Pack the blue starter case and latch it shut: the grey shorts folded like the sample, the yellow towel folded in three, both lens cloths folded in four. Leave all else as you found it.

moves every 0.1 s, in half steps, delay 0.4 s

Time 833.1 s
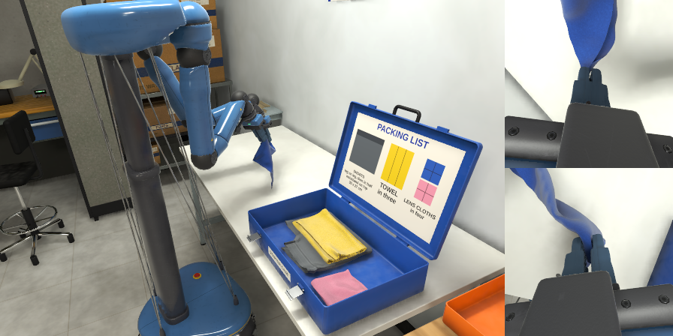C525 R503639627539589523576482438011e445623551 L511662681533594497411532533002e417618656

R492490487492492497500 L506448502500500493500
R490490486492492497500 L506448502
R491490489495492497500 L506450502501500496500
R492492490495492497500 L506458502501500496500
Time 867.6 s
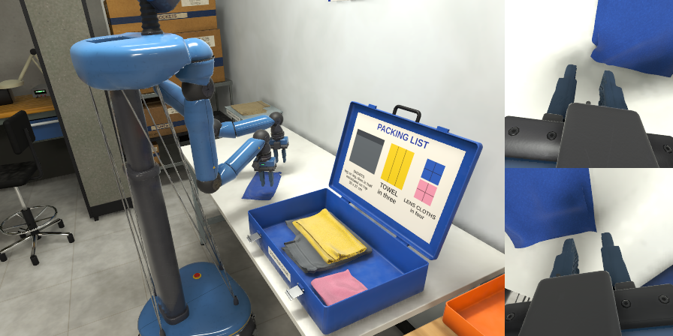C525 R504689609507600498596493473031e446651554 L524689671507600499404507527030e442632656

L498498499
hold
L498500499500498500500
R502500501503498499500 L497500498500496500500
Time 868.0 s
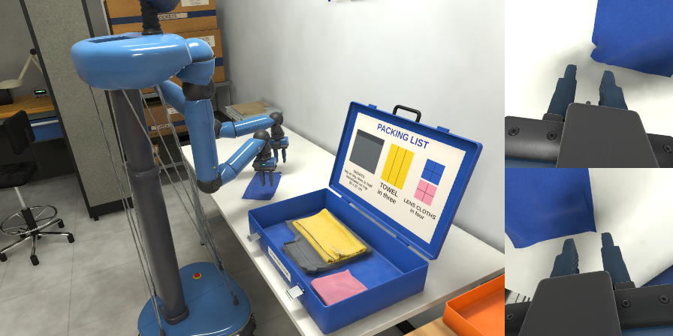C525 R505689609507600498596493473031e446651555 L524689671507600499404507527030e442632656

R503500502504496501500 L491500496500492500500
R506500502504496501500 L483498493500486500500
R508498503507494500500 L475498490499480502500
R509498504509492501500 L470500487499476502500
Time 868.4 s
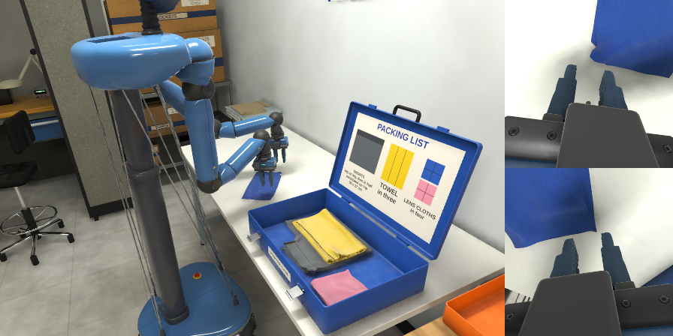C525 R505689609507600499596493473031e446651554 L524689671507600499404507526030e441632656

R511500502509492501500 L470500484500474500500
R511500502510492500500 L469500481500472500500
R511500502510492500500 L469500479499472502503
R511500502510492500500 L469500479499472502500
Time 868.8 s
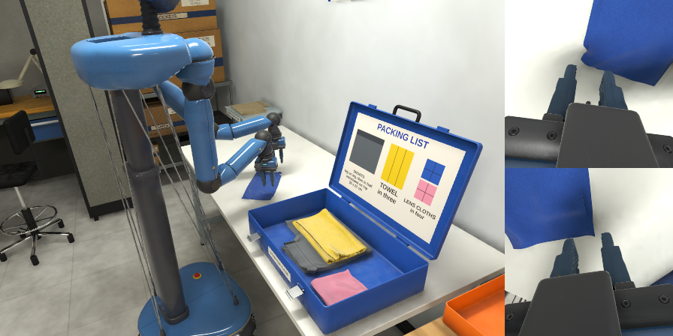C525 R506689610506600505597495478031e446651554 L519689669507600499401507512030e437635654

R511500502510492500500 L469500479500472500500
R511500502509492501500 L469500479499474502500
R511500502509490501503 L470500477499474502500
R512500503510490500500 L470500477500472500500
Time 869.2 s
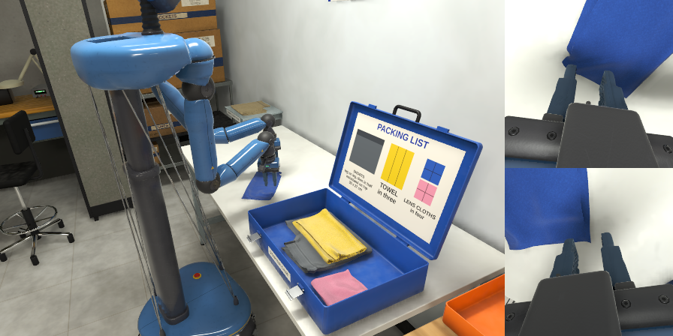C525 R509689610505599513599497483031e446651554 L512689664506600501401506490033e430640652

R511500505510492500500 L468500476499472502500
R509498504509492501500 L468500473499474502500
R509498501509492501500 L469500471500474500503
R511500502512492501500 L469502471500472500500
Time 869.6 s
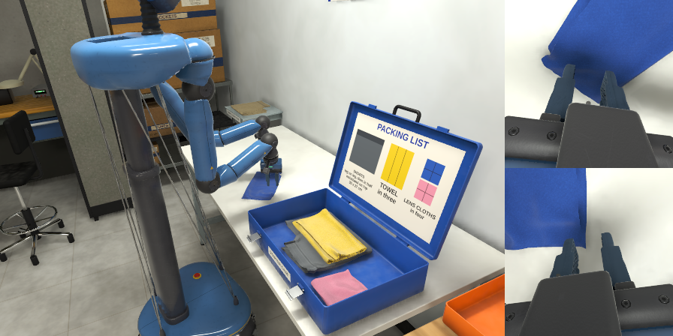C525 R511689611503598520600499490033e446651555 L505689659506600502405506469033e423643649

R511500502512492501500 L470500473499472502500
R511500502509492501500 L470500473499472502500
R511500502509492501500 L470500470499474502500
R509500504509492501500 L468500469499474502500
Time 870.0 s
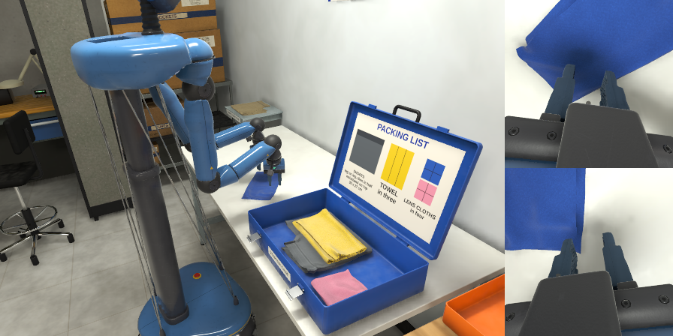C525 R514689612501596528600500497034e446651555 L498689653505600503414506450033e417646647

R511498502510492500500 L469500467500472500500
R511498502510490500500 L469502467500472500500
R511498502509490501500 L469504464499474502500
R511498502509492501500 L472506459499474502500
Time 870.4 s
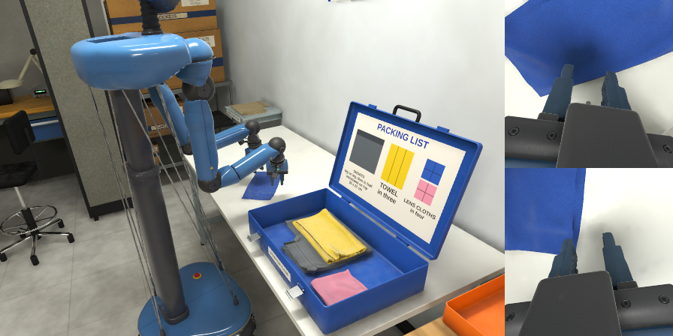C525 R516689612498594534600501502034e447651556 L493689647504600503424505435036e413647645

R511500502510492500500 L475512454499472502500
R509500504510492500500 L477516448500472500500
R511498502509492501500 L476520443500472500500
R509498501509492501500 L476522440499474502500
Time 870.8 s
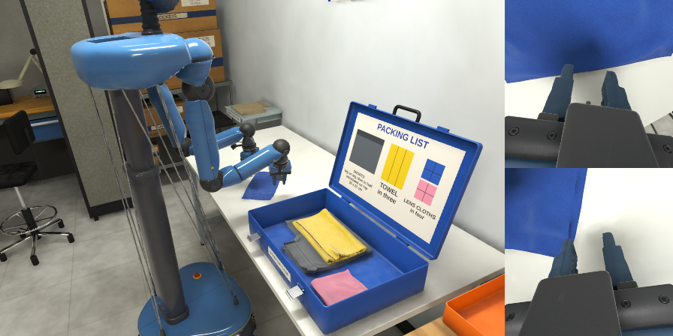C525 R518689613495591540600501510034e449651557 L486690639503600504440505420036e407649644

R509500501510492500500 L477522441497474501500
R509500501509492501500 L481520446497476501500
R506500502506494502500 L484516455499482502500
R505498503504496501500 L490510469500488500500
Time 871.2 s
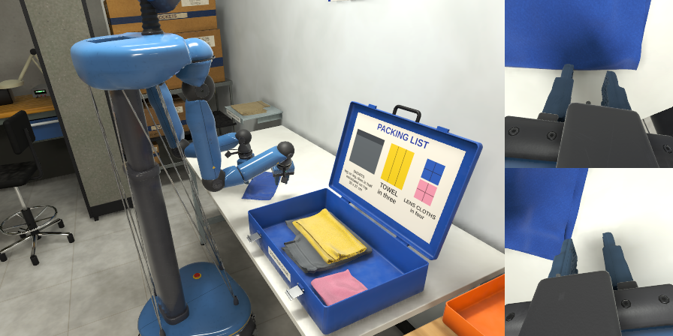C525 R520689614491588547599501517034e452651558 L480694626501600504460505408036e403649641

R503498502503498499500 L495506482500492500500
R500500500
hold
hold
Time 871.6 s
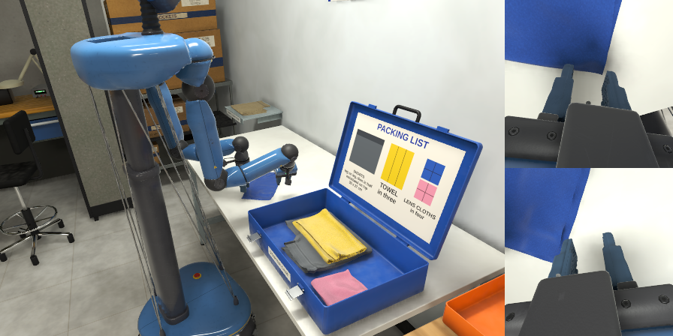C525 R522689614489585551598500521034e453651558 L477698616501600504473504404036e402650640

hold
L500502500
L498506499
L497514501
L497520501498500499500
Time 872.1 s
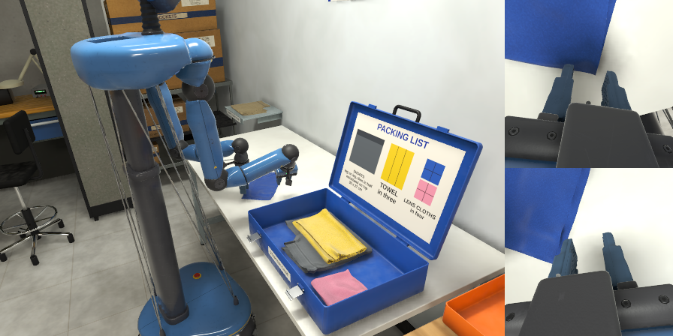C525 R522689614489585552598500521034e454651558 L477698615500600504476504403036e402650639

L497526501
L499528502
L499526502
L499522502
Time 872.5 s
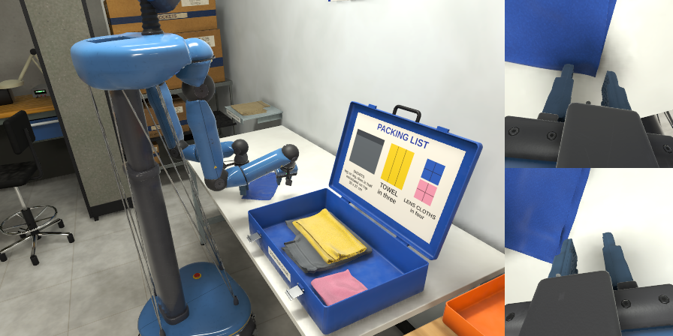C525 R522689614489585552598500521034e454651558 L476701615501600503476504403036e401650640

L500516500
L500510500
hold
hold
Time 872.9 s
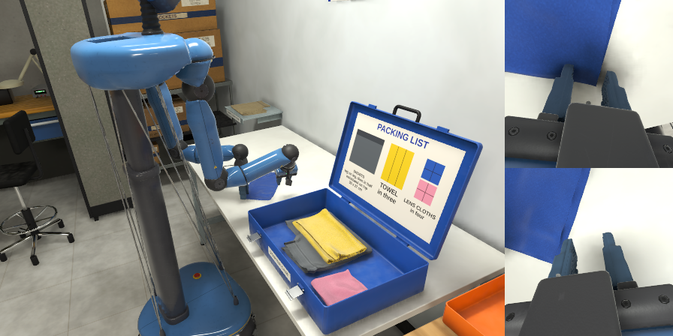C525 R522689614489585552598500521034e454651558 L476707615501600503476503403036e400650640

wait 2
L500506500501500498497
hold
L500506500500500500496
hold
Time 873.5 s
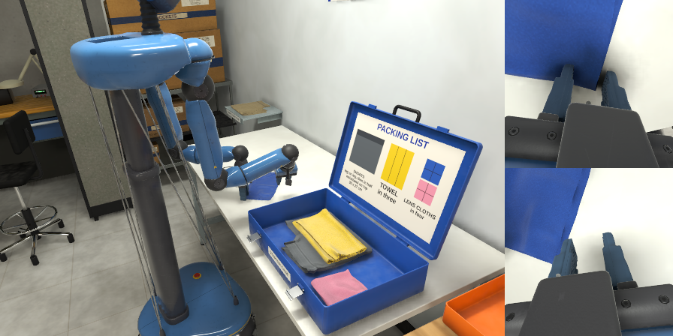C525 R522689614489585552598500521034e454651558 L476708615501600503476503403036e400650640

L501506503503500499496
L501506506
L503506507503500499496
L502506508
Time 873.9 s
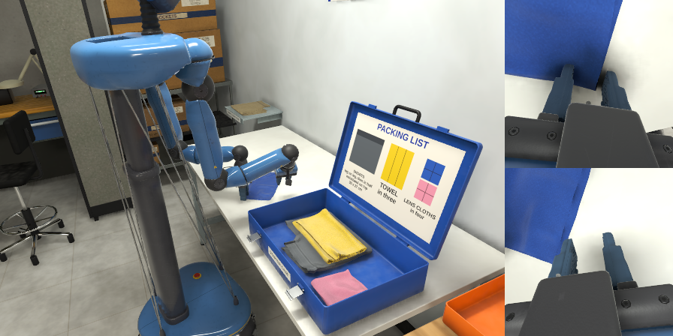C525 R522689614489585552598500521034e454651558 L476708615501600503475503403032e400650640

L502506508501500498496
R502500501 L502506511
L502506511503500499496
hold
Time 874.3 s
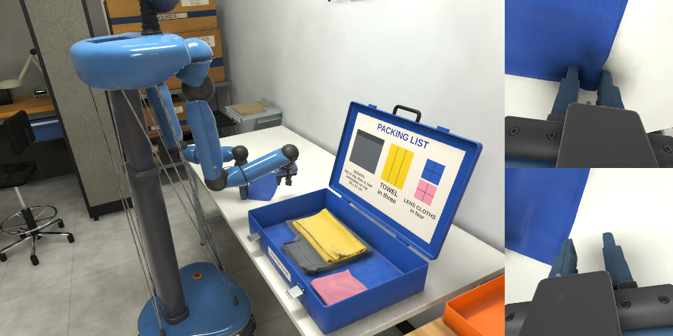C525 R522689614489585552598500521034e454651558 L476708615501600504475504403025e400650640

L502506508502500501496
L502506508
L501506506500502500496
L500506507
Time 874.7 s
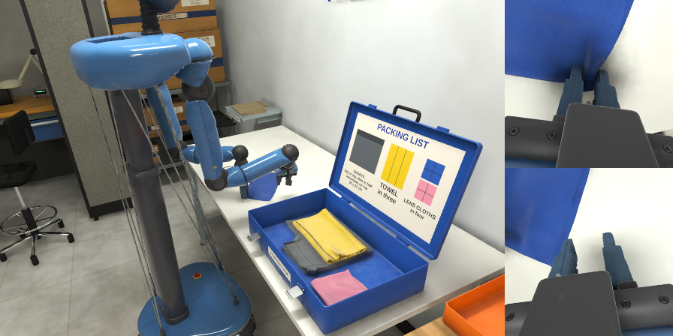C525 R522689614489585552598500521034e454651558 L477708617502600504476504403018e400650640

L500506507500500500497
L501506506
L501506506502500501497
hold
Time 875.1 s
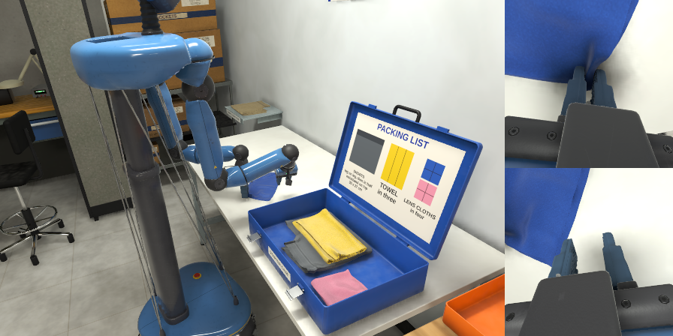C525 R522689614489585552598500522034e454651558 L477707618502600504475505403012e400650640

hold
hold
hold
hold
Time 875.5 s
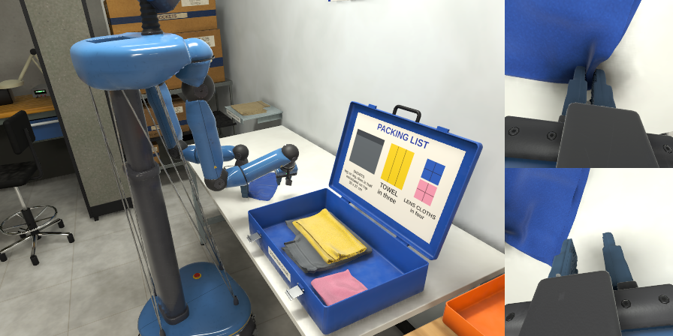C525 R522689614489585552598500521034e454651558 L477707619502600505475505403010e400650641

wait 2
L499502502498500499500
L498496503
L499486504499502497500
L502476504500502493500
L501470506498504489500
L503468507498506489500
L507466512496506488500
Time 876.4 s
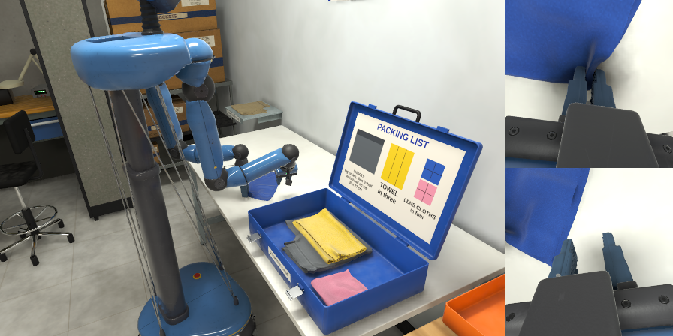C525 R522689614489585552598500521034e454651558 L477707619503600504475505403010e399650641

L510468514496506488500
L513470516497506486500
L514470519497506486500
L513472521497506486500
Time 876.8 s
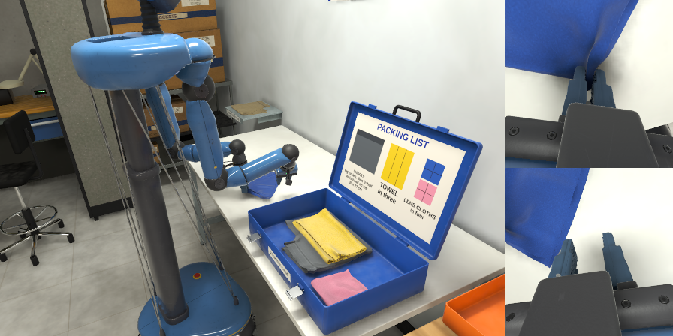C525 R522689614489585552598500522034e454651558 L478700621511599503472506404010e395651642

L515474520497506486500
L517476521496504488500
L516480523498504489500
L516482523498504489500
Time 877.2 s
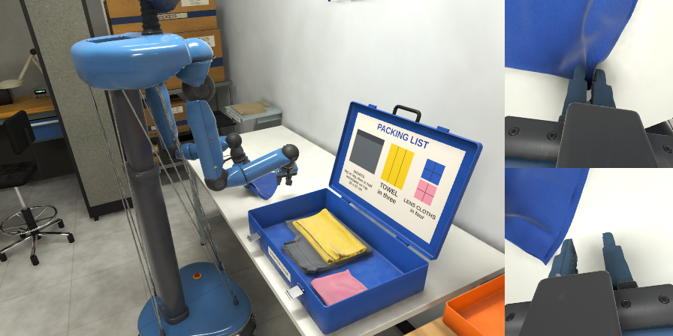C525 R522689614489585552598500521034e454651558 L480694624520598500468506405010e392651644

L514484519500504490500
L510488514500502493500
L507494507499502497500
L505498503
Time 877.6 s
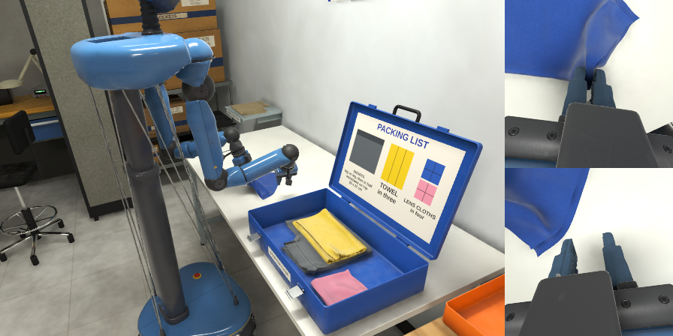C525 R522689614489585552598500521034e454651558 L484689629529596497465507407010e390651644

hold
hold
hold
R500496500 L498496499
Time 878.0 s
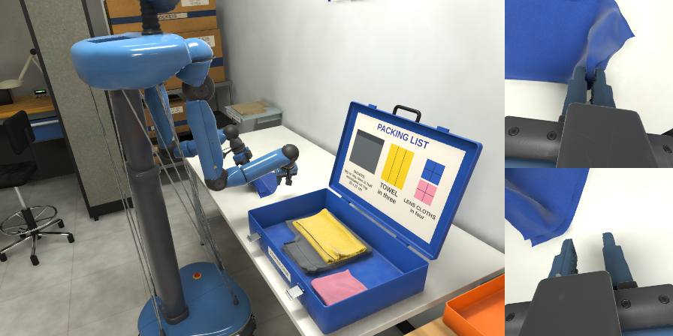C525 R522689614489585552598500521034e454651558 L486686632534594495463509407010e390651645

R500484500e500486500 L498486499e497486501
R500470500e500470500 L500470500e497470501
R500458500e500460500 L500458500e497460501
R498450499e502458501 L500448500e500458500
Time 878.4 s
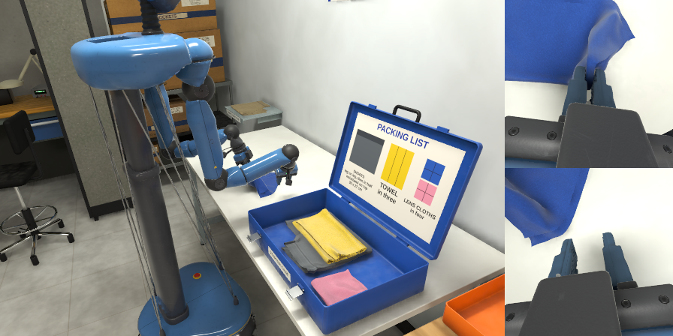C525 R522689614489585552598500521034e454651558 L486686632534594495463509407010e390651645

R498450499e500458500 L500450500e500458500
R500454500e500458500 L500454500e500460500
R500460500e500460500 L500460500e497460501
R500460500e500460500 L500460500e497460501
